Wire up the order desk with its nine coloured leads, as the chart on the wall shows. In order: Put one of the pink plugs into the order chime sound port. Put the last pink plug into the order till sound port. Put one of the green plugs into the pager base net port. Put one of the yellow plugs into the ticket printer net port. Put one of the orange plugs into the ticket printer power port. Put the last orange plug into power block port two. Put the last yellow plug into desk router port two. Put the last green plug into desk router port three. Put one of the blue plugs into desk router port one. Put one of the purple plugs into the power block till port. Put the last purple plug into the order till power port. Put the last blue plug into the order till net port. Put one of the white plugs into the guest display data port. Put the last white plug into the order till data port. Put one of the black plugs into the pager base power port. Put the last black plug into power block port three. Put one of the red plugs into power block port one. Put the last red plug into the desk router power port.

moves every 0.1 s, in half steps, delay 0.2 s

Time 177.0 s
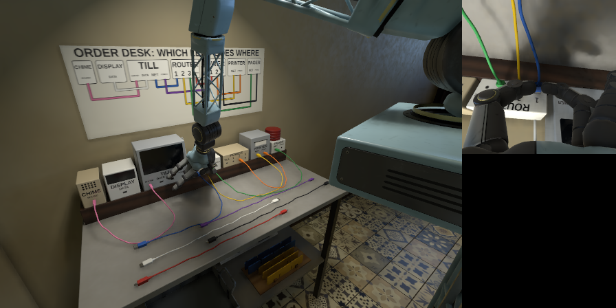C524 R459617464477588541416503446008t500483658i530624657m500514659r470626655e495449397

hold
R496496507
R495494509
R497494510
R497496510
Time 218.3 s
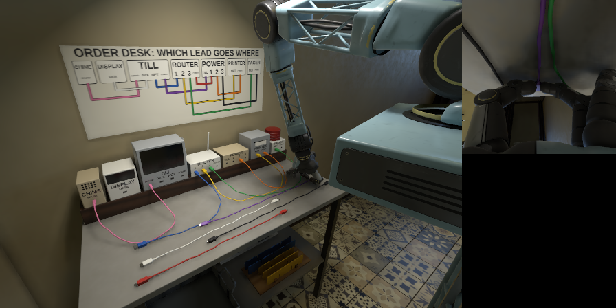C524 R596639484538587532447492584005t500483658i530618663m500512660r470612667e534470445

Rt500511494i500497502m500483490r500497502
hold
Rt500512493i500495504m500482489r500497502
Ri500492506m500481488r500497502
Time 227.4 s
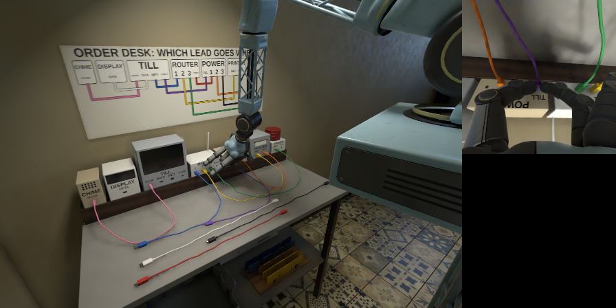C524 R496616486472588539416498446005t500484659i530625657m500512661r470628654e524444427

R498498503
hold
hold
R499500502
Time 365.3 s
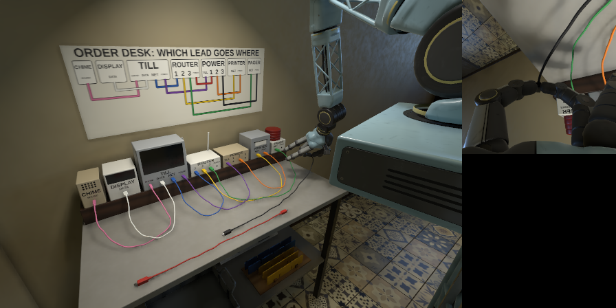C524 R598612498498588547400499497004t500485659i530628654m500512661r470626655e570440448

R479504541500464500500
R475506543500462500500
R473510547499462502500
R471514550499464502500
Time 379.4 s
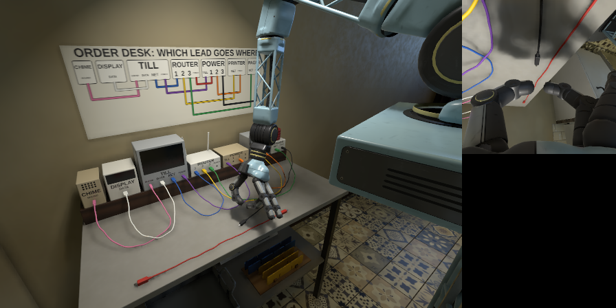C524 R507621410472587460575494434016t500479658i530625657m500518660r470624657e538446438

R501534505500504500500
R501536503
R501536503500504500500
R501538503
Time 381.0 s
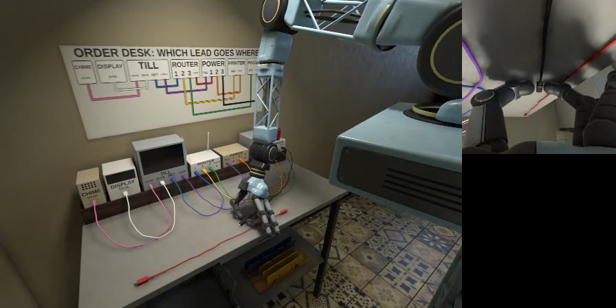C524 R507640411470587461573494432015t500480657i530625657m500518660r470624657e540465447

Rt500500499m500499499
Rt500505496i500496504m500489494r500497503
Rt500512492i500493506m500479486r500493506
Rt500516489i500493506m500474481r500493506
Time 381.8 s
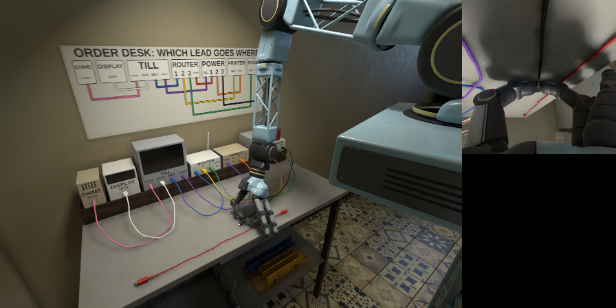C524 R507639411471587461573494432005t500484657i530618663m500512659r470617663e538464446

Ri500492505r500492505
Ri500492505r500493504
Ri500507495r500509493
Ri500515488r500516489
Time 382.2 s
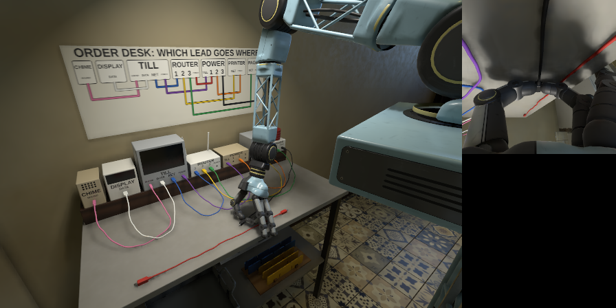C524 R507639411472587461573493432005t500484657i530609669m500512659r470606671e538464446

Ri500515488r500516489
Ri500514488r500513490
Ri500506495
hold
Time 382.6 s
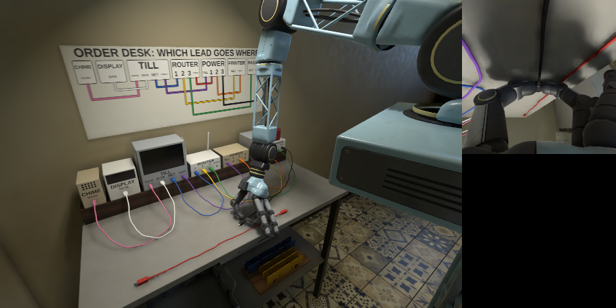C524 R507639411472587461573494432005t500484657i530622658m500512659r470621660e538464446

Ri500499501r500503497
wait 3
R502474501
R503446506500502500500e512446486
R507422516502510501500e530424485
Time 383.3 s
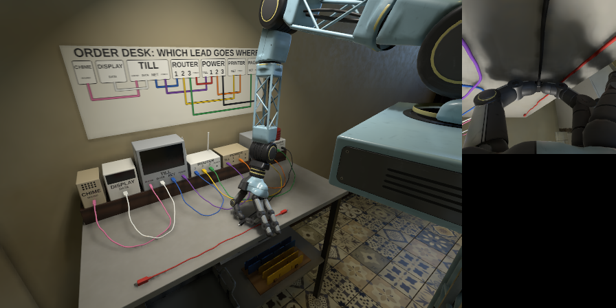C524 R507639411471587461573493432005t500484657i530626656m500512659r470624657e538464446

R513414526500520500500e543416485
R519422536500530500500e555424492
R520440541499536502500
R521454544499538502500
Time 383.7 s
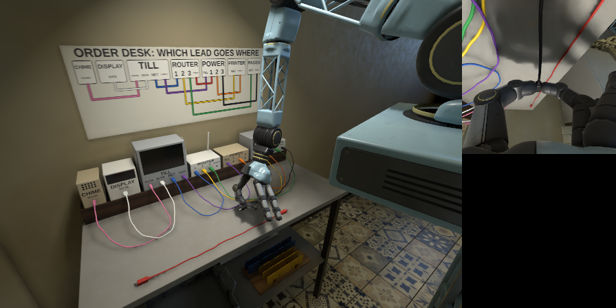C524 R509623415468588465566494425005t500484657i530626656m500512659r470624657e544450443

R522464547500538500500
R523472545502536501500
R522478547502536501500
R523484545500538500500
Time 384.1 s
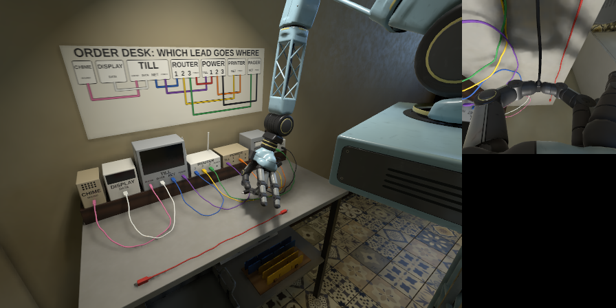C524 R513613425459588475543495410005t500484657i530626656m500512659r470624657e558439444

R518488545502538501500
R518490545502538501500
R521492544502538501500
R521494544502538501500
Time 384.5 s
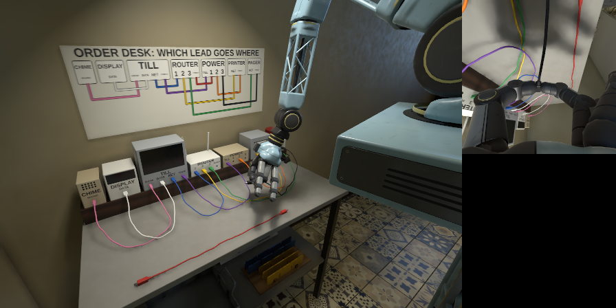C524 R518610435453588488516495401005t500484657i530626656m500512659r470624657e567436445

R519496543502538501500
R519498543501538498500
R517498542501538498500
R516498544503538499500
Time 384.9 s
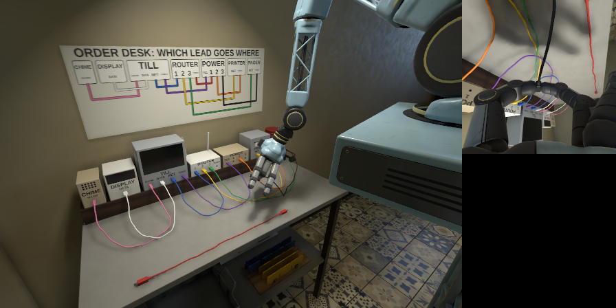C524 R522609444452588502488496401005t500484657i530626656m500512659r470624657e567434443

R515498546503536499500
R517500547503536499500
R514500547503538499500
R513502549501538498500
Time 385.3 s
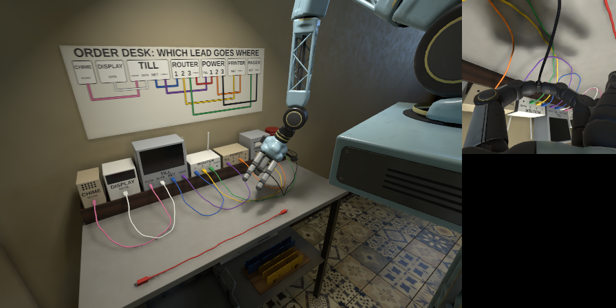C524 R525609454455588516461496408005t500484657i530626656m500512659r470624657e564433442

R510504552501538498500
R509506556501538498500
R506508561501538498500
R502514568503538499500e472518500
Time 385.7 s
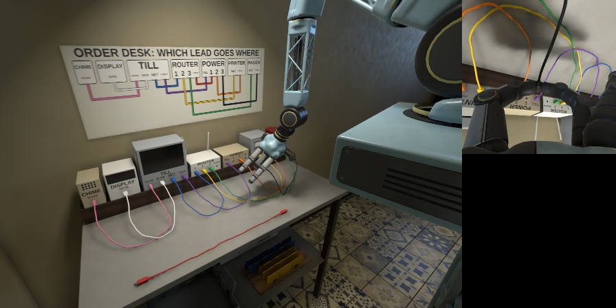C524 R528609465461588528437497422005t500484657i530626656m500512659r470624657e560433441

R499520573503536499500
R491526576501526498500
R483528573501516498500
R482528559501508498500
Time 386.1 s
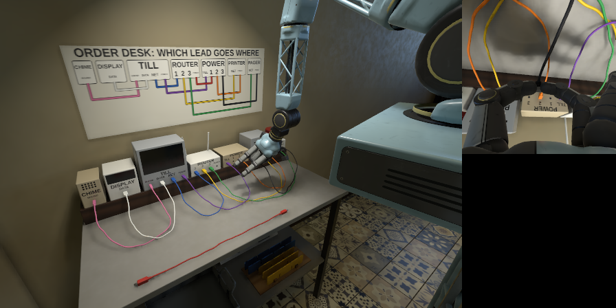C524 R529613480470588537419497442005t500484657i530626656m500512659r470624657e555437441

R485522542
R491512520
hold
hold
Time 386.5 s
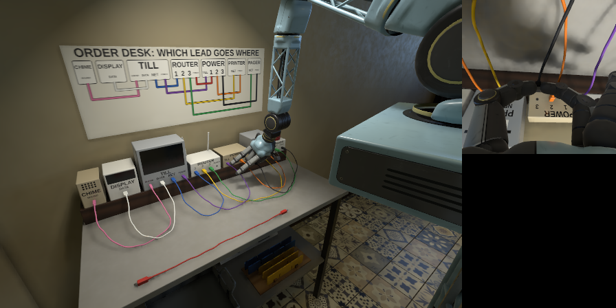C524 R526618492473588539416498446005t500484657i530626656m500512659r470624657e552444444

hold
R492498509
R486496520
R482496527
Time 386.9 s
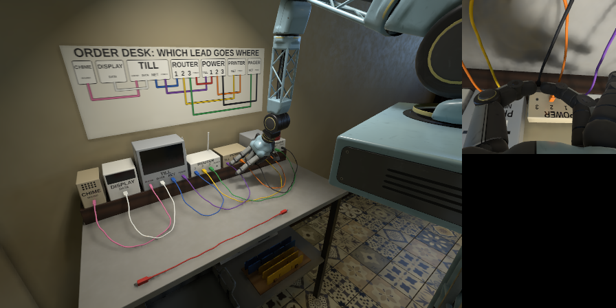C524 R526618492473588539416498446005t500484657i530626656m500512659r470624657e552444444

R482496527
R483496525
R486498520
R491498516
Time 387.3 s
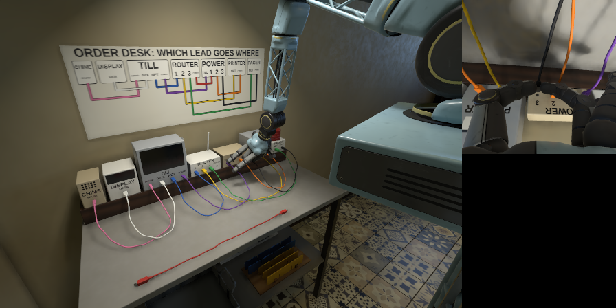C524 R522618498473588539416498446005t500484657i530626656m500512659r470624657e551445444

R494500510
R495500509
R494500506
R496500507
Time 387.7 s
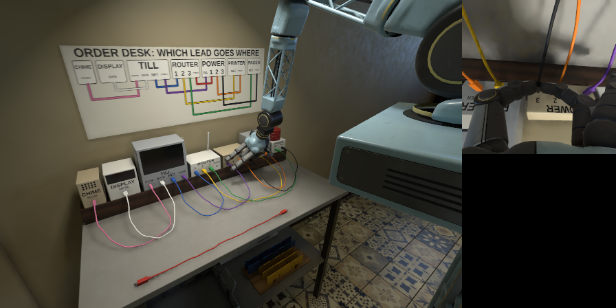C524 R520617501473588539416498446005t500484657i530626656m500512659r470624657e552445445

R496500507
R496500507
hold
hold
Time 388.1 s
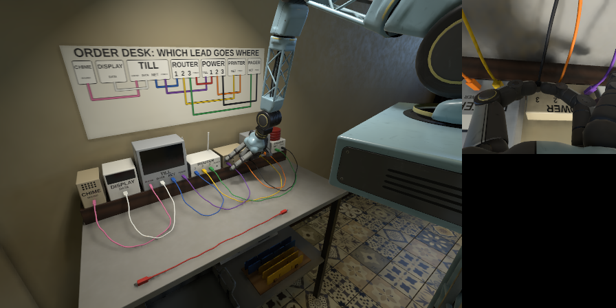C524 R519618502473588539416498446005t500484657i530626656m500512659r470624657e551446445

R492500514
R487500523
R487500523
Rr500504496
Rr500506494
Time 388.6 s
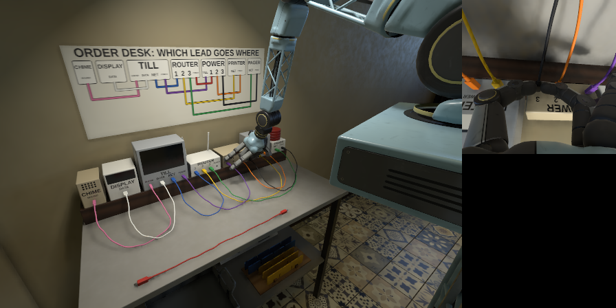C524 R519617503473588539416498446005t500484657i530626656m500512659r470624657e552446445

R493500512
Rt500499501i500499501m500494497r500502498
R495500509t500494501m500507501
R496500507t500494501m500509501
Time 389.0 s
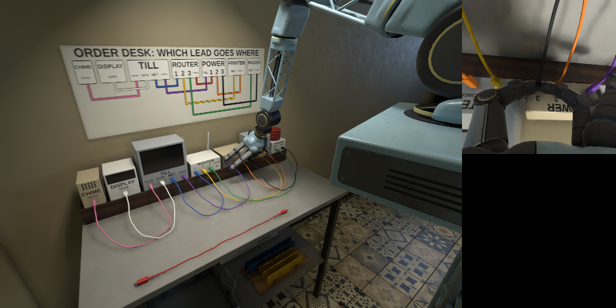C524 R518617504472588538417498444005t500484657i530626656m500512659r470628654e553447446

R500500504t500495501m500509501r500499501
R504500498t500498500m500508501
R506492490r500498502
R514482480t500501500
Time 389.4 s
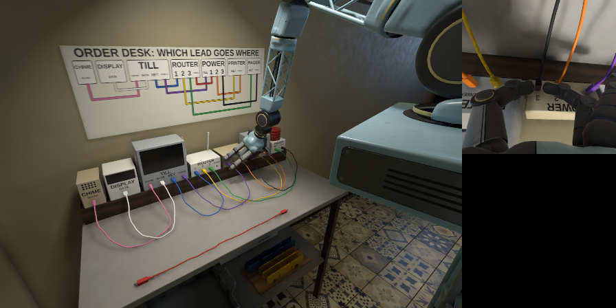C524 R518617504472588539417498444016t500479658i530625656m500518659r470628654e553447446

R527466458500504500500t500501500m500500501r500497503e508460482
R540456433499508502500m500497500r500498501e505444471
R539464423499520502500m500496500e476452461
R531480426497532501500r500501499e450466455
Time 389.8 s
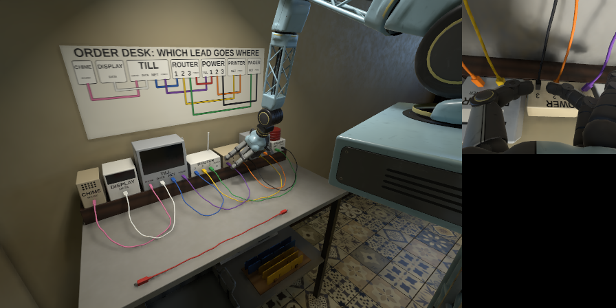C524 R521614499473588539416498446021t500479658i530625656m500523660r470625656e553442443

R524492433498536499500m500498500r500503497e435480456
R521496438500536500500r500503497e434488458
R518498444500538500500r500505496e436494459
R515500449498538499500r500503497e439496458
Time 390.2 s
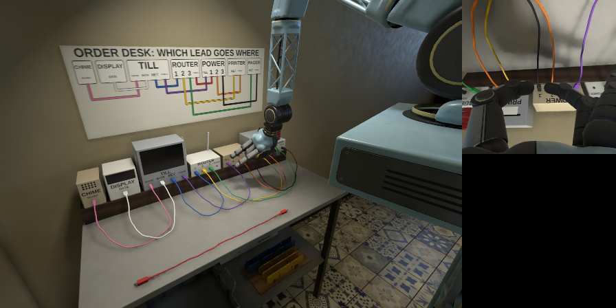C524 R528608484480588543407496463017t500479658i530625656m500519660r470621660e546433435

R512500451498536499500e439498458
R514500451501536498500r500504496e440500459
R513500452501538498500r500503497
R511502453500538500500r500503497
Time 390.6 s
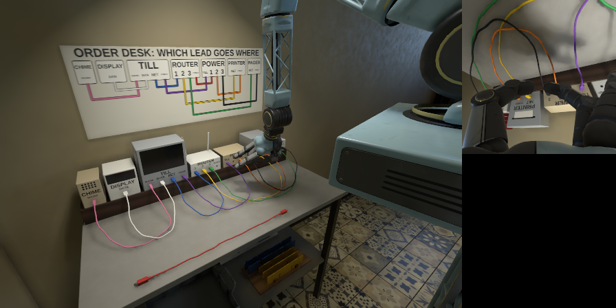C524 R532608472491588546401495489016t500479658i530625656m500519660r470620661e534432427

R510502455500536500500r500503497
R512502454500536500500r500503497
R512502454500536500500r500503497
R512502454500538500500r500503497
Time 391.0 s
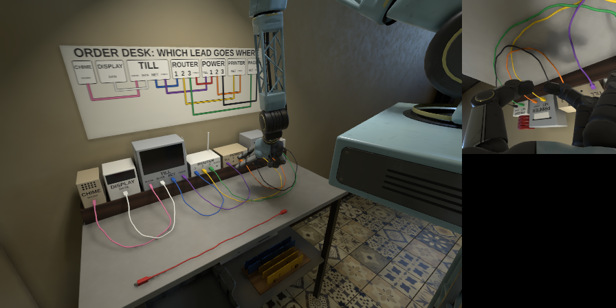C524 R535608462503588547402495517016t500479658i530625656m500519660r470619662e524432419

R512502454501538498500r500503497
R512502454501536498500r500504497
R511504453500536500500
R513506452500536500500
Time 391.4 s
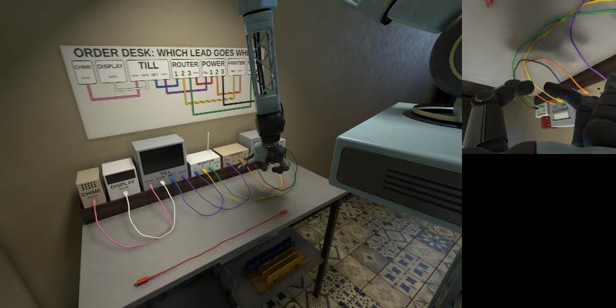C524 R538608453516588545410494543016t500479658i530625656m500519660r470616664e515433411

R514508451500536500500r500505496e459512458
R515510446498536499500r500505496e461514459
R517516438498536499500r500504496e462520462
R519524435500536500500e463528472
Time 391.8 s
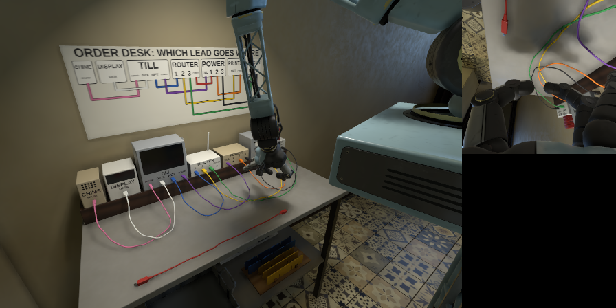C524 R541609442526588540424493565016t500479658i530625656m500519660r470621661e507435402

R520536438501528498500r500503497e470540492
R518548444501518498500r500503497e479548513
R515550462498508499500e485550522
R506542481
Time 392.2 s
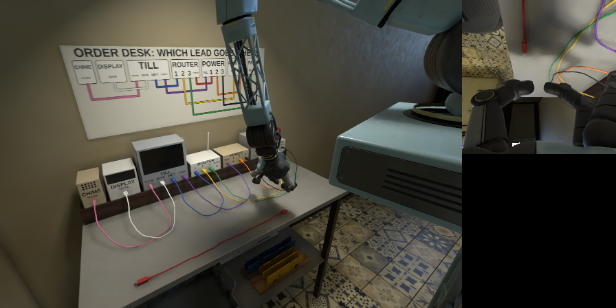C524 R545614429535588532443493582016t500479658i530625656m500519660r470621660e500440398

R501524494
Rr500503497
hold
hold
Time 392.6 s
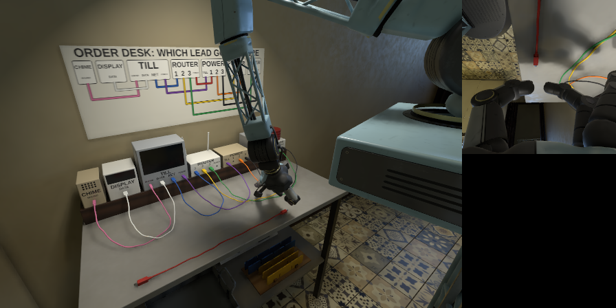C524 R547623424537588531446494584016t500479658i530625656m500519660r470621661e497449401

R498514496r500503497
R495528493
R493538492r500503497
R495540493500502500500r500506494
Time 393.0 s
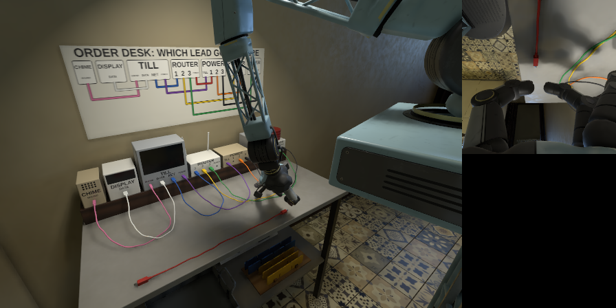C524 R547623423537588531445494584016t500479658i530625656m500519660r470619662e497450402

R497544494
R496542495
R498538496
R498530499502500501500
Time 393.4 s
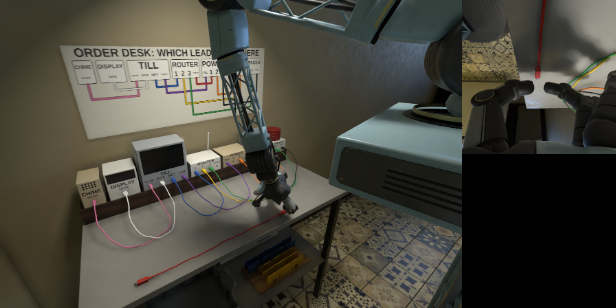C524 R546632422538588530446494584016t500479658i530625656m500519660r470618662e494459403

R500520500
R502514501
hold
hold
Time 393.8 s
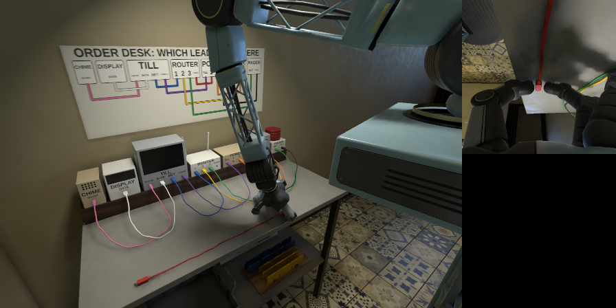C524 R545639421538587531447493584016t500479658i530625656m500519660r470619662e493466405

Ri500498502
R500502500
Rt500501500m500498500
R500500500498500496500t500505500m500495500
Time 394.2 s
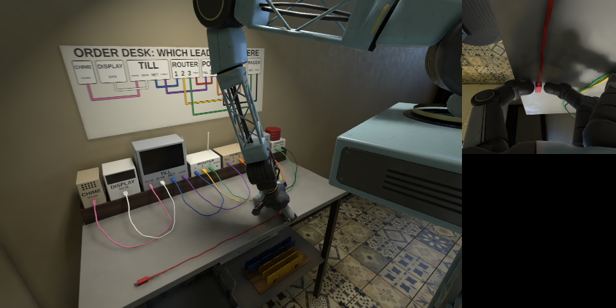C524 R545639421537587531446492584016t500479658i530626656m500519660r470619662e493467406

R500498500496500495500i500499501
Rm500495500
Rt500504500m500495500
Rt500502498i500498502m500495497r500505495
R500502500t500502498i500496503m500494497r500504497
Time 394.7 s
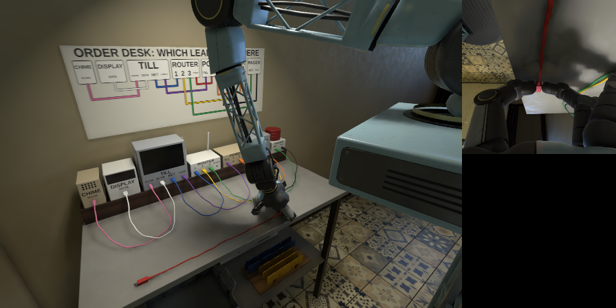C524 R545639421538587530446494584008t500483658i530626656m500515660r470619662e493466405

Rt500503498i500496504r500503498
Ri500495504r500502498
Ri500493506
hold
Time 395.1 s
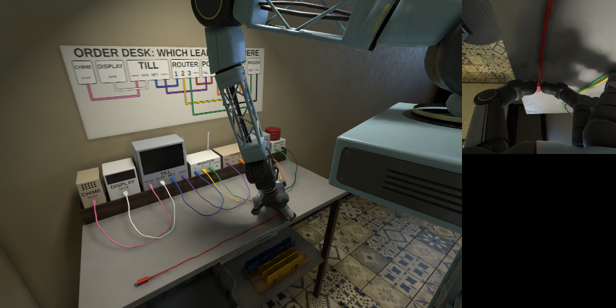C524 R545639421538587531447494584006t500484658i530626656m500513660r470621660e492466404

hold
Ri500493506r500503498
hold
hold
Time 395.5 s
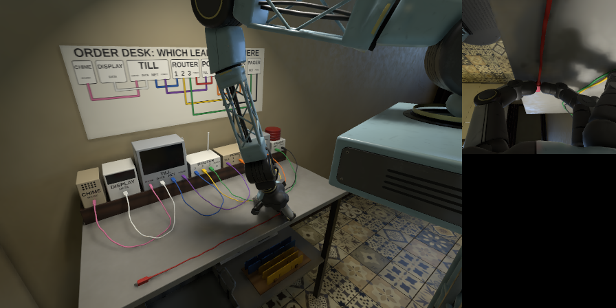C524 R545639421538587531447494584005t500484658i530625657m500512660r470617663e492466404

hold
hold
hold
R500500500500500500500
hold
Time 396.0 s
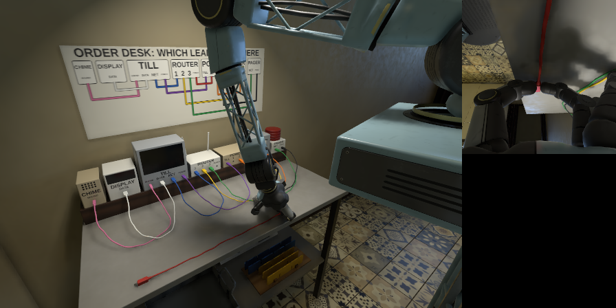C524 R545639421538587531447493584005t500484658i530625657m500512660r470620661e492466405

Ri500494505m500495498r500499500
Rt500504498i500494505m500494497r500499501
R500500500500500500500i500493505r500497502
Rt500505498m500493497r500495503
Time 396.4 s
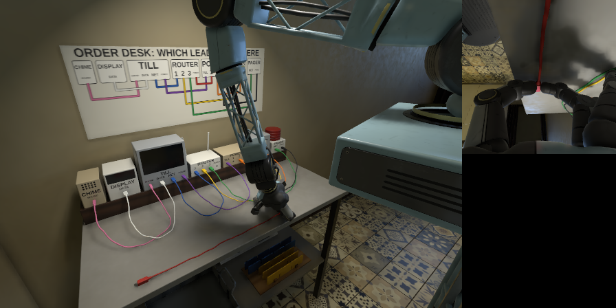C524 R545639421537587531447492584005t500484658i530622659m500512660r470619662e493466405

Ri500493505m500492496r500497502
Rt500506497m500491495r500497502
hold
Ri500496503m500491495
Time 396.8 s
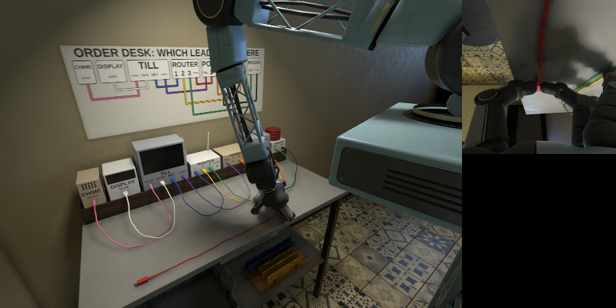C524 R544639422536587532447491584005t500484658i530619661m500512660r470616664e493466406

Rt500502498i500500501m500496497r500504497
Rt500498499i500504497m500502499r500509493
Rt500497500i500505496m500504500r500510492
Ri500504496m500505500
Ri500505495
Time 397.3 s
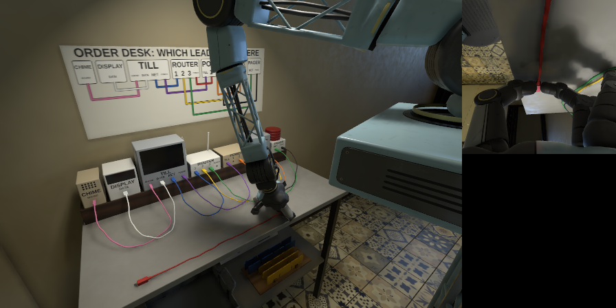C524 R544639421536587532447491584005t500484658i530622660m500512660r470618663e493466406

Ri500505495m500501500
Ri500506494
Ri500506493
Ri500506493
Ri500504495
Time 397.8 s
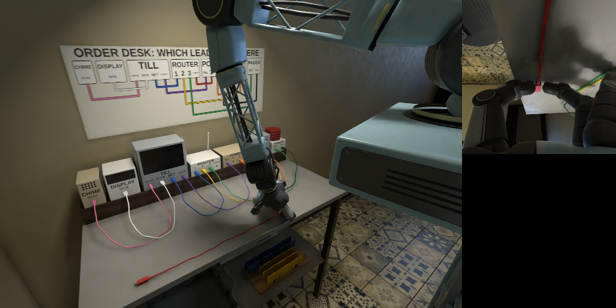C524 R545639421537587532447492584012t500481658i530624658m500516660r470624657e493466405

R504502500498500496500t500504500i500501498m500497501
R509506501494498494500t500505500i500501499m500496501
R507506500494498494500t500505500m500495500
R505506499t500499500m500499500
Rt500502498i500497502m500494497r500498502
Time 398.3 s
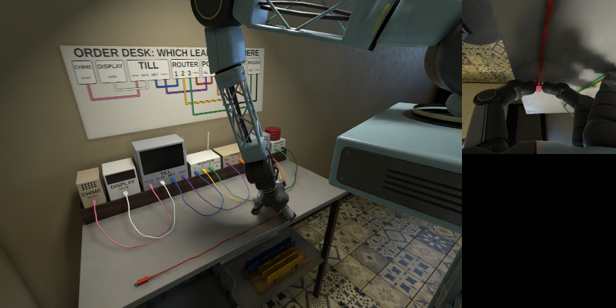C524 R545639421538587531446494584008t500484658i530625656m500515660r470624657e492466404

Rt500503498i500496504r500496504
Rr500495504
R505506499i500496504
hold
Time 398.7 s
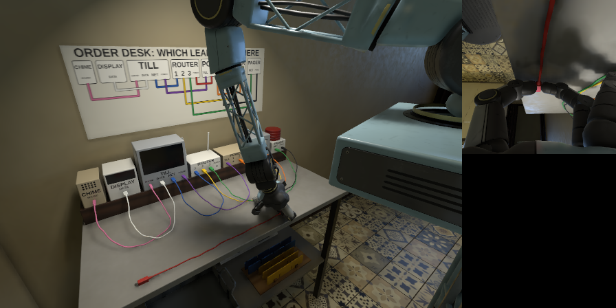C524 R545639421538587531446494584006t500484658i530625656m500513660r470623658e492466404

Ri500494505r500498501
hold
hold
hold
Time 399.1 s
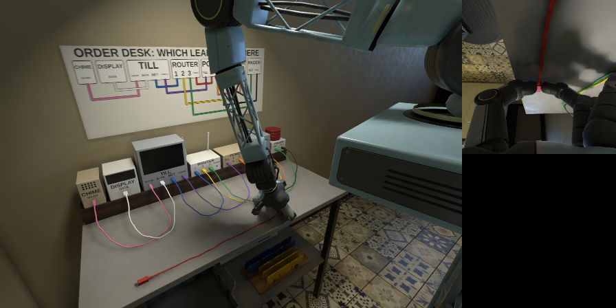C524 R545639422538587530446494584006t500484658i530626655m500513660r470618662e492466404

hold
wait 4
R500500500500500500500
hold
Ri500493506
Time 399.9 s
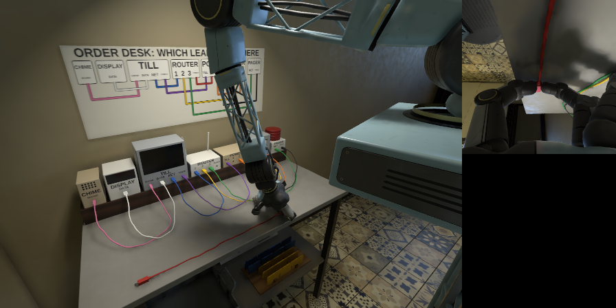C524 R545639422538587530446495584006t500484658i530627655m500513660r470617663e492466404

hold
R500500500500500500500t500504498i500493506m500494497r500499501
hold
Rt500505497i500492506m500492496r500497502
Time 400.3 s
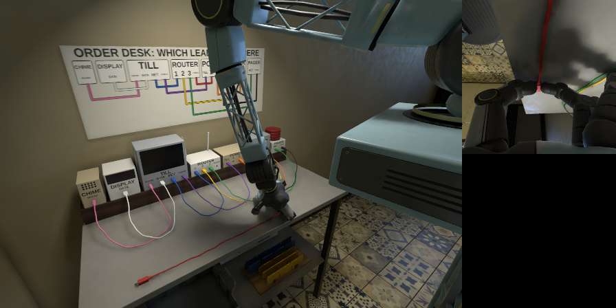C524 R545639422537587531446493584005t500484658i530624657m500513660r470617663e493466405

hold
Rt500506497i500493506m500491495r500497502
Rt500505497i500494505m500492496r500500501
Rt500502499i500498501m500497498r500504497
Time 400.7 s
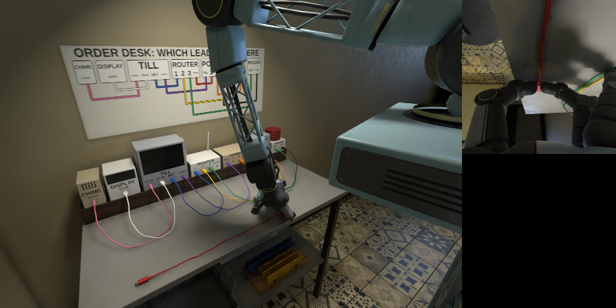C524 R545638422537587532446492584005t500485658i530621660m500513660r470615664e493466405

Rt500498500i500503497m500502500r500509494
Rt500497500i500504496m500504500r500509492
Rt500496500i500504497r500507494
Ri500503497
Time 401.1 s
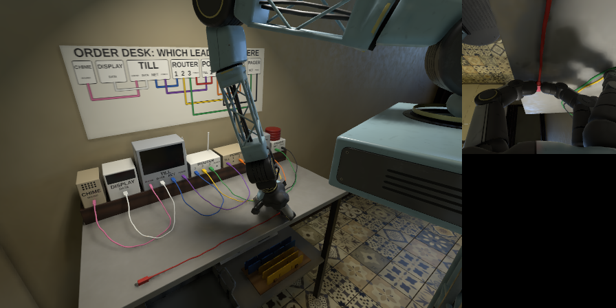C524 R545639422537587532446492584005t500485658i530621660m500513660r470618663e493466405

Rt500499500
hold
hold
Ri500500501
